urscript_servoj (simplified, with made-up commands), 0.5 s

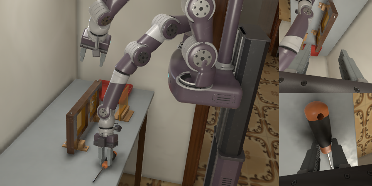R joints -37 89 29 40 50 23 -83, 374 132 24, -9 30 -95, -95 25 17, 27. L joints 9 10 13 115 45 41 -131, 437 146 491, 22 -43 -87, 97 9 20, 61. Torso joints 932. Base. Camera 168 1268 928, 7 -90 -44, -99 -11 8
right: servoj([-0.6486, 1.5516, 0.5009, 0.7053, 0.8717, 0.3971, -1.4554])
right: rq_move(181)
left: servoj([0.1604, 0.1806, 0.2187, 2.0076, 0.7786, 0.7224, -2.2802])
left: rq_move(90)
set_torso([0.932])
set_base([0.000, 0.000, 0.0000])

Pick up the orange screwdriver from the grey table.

right: servoj([-0.6438, 1.4680, 0.5483, 0.7517, 0.8902, 0.3968, -1.4697])
right: rq_move(207)
set_base([0.000, 0.000, 0.0001])
